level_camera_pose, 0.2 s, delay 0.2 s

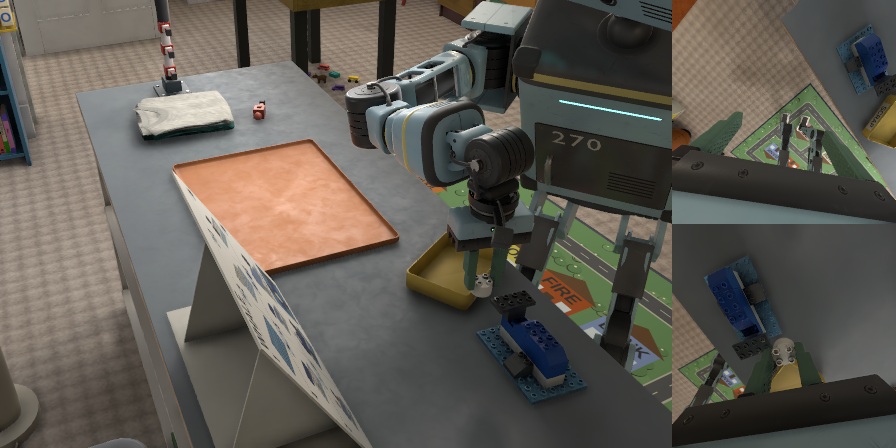R 221 658 855, 1 100 0, -98 1 -20, 30. L 543 545 837, 0 100 0, -89 0 46, 110. Base. Camera 780, 0 55 84, 100 0 0
R555664464501600500402501480030 L636636459500600500411500546110 B500500500

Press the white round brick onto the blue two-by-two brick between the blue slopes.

R575668449501600499405500468000
